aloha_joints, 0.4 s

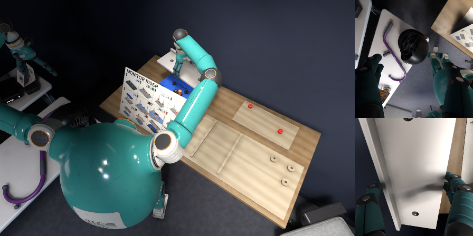R joints 106 55 -83 70 -85 88 75, 609 -237 1033, 13 -8 -99, -78 61 -15, 126, tips 0 -76 145, 12 68 147, -12 68 146. L joints 148 104 -103 104 -61 114 -58, 332 410 1216, -1 -1 -100, 0 -100 1, 126, tips 0 75 145, 12 -74 147, -12 -74 147. Torso joints 468. Base. Camera -261 -330 1876, 53 9 -84, 13 -99 -3
[2.581, 1.817, -1.790, 1.809, -1.065, 1.996, -1.020, 1.00, 0.000, 0.075, 0.145, 0.012, -0.074, 0.147, -0.012, -0.074, 0.147, 1.858, 0.954, -1.445, 1.218, -1.475, 1.533, 1.315, 1.00, 0.000, -0.076, 0.145, 0.012, 0.068, 0.147, -0.012, 0.068, 0.146, 0.468, 0.000, 0.000, 0.000]

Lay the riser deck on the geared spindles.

[2.580, 1.818, -1.790, 1.810, -1.065, 1.996, -1.021, 1.00, 0.000, 0.075, 0.145, 0.012, -0.074, 0.147, -0.012, -0.074, 0.147, 1.828, 0.952, -1.451, 1.237, -1.491, 1.501, 1.330, 0.89, 0.000, -0.045, 0.152, 0.012, 0.041, 0.150, -0.012, 0.042, 0.150, 0.468, 0.000, 0.000, 0.000]
